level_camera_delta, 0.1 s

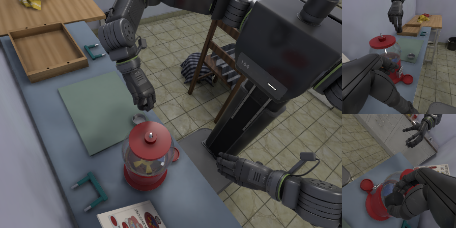R -9 480 381, 0 100 0, 70 0 -72, 25, tips 13 19 104, 21 55 105, 6 57 106, -8 36 47, -18 36 43. L 265 487 212, 12 82 56, 98 0 -22, 81, tips 13 10 103, 18 -89 104, 3 -90 105, -11 -90 102, -24 -88 86. Base. Camera 1528, 13 80 58, 99 -16 0

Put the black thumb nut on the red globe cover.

R526460454499478500485t501519494i499491497m499489496r500500500l500500500 L500500500 B500500500
